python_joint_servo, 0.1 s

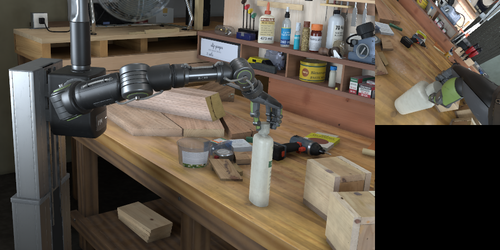R joints 115 18 62 45 -44 -57 -26, 661 -32 266, 4 2 -100, 72 69 4, 35, tips 16 28 114, 25 84 113, 7 74 115, -11 69 112, -28 68 99. Torso joints 815. Camera 701 -1643 731, -17 94 -29, 98 18 3
arm.servo_j([2.005, 0.318, 1.074, 0.792, -0.771, -0.987, -0.458])
arm.gripper.move(0.035)
arm.move_thumb(0.016, 0.028, 0.114)
arm.move_index(0.025, 0.084, 0.113)
arm.move_middle(0.007, 0.074, 0.115)
arm.move_ring(-0.011, 0.069, 0.112)
arm.move_little(-0.028, 0.068, 0.099)
torso.move(0.815)

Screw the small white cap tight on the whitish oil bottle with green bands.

arm.gripper.move(0.018)
arm.move_thumb(0.018, 0.042, 0.110)
arm.move_index(0.024, 0.077, 0.114)
arm.move_middle(0.007, 0.068, 0.114)
arm.move_ring(-0.011, 0.073, 0.112)
arm.move_little(-0.028, 0.074, 0.099)
